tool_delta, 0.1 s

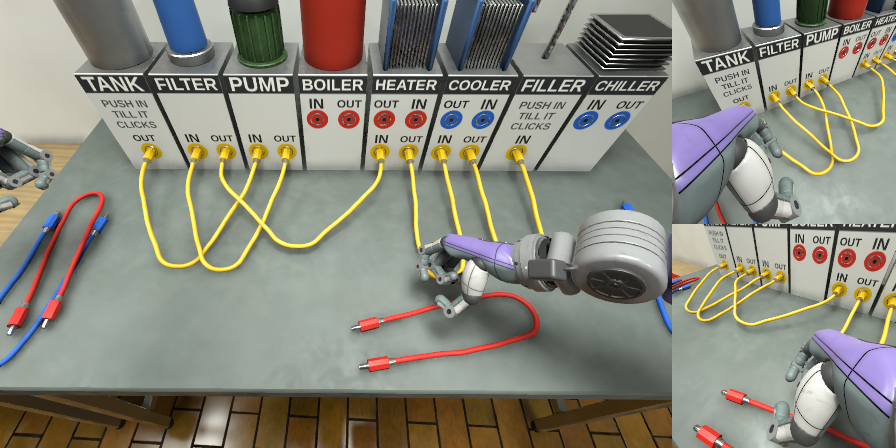R 135 430 208, -48 83 -28, -30 14 94, 16, tips 17 25 106, 17 69 108, 6 43 74, -10 40 66. L -397 311 283, 41 87 -26, -18 -21 -96, 16, tips 17 -25 106, 17 -69 108, 6 -43 74, -10 -40 66. Base. Head 0 52. Camera 503, 0 79 62, 100 0 0

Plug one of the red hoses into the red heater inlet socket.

R515505540490498492499t500500500i500500500m500500500r500500500 L500500501500500500501t500500500i500500500m500500500r500500500 B500500500 E501500
